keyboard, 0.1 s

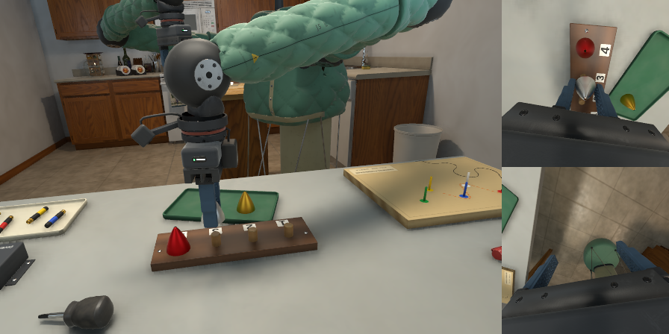R -212 41 935, 0 100 0, -71 0 70, 110. L -71 230 430, 0 100 0, 1 0 100, 37. Camera 1102, -2 35 94, 100 5 0

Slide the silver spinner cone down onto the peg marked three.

L> d1 f2 x1
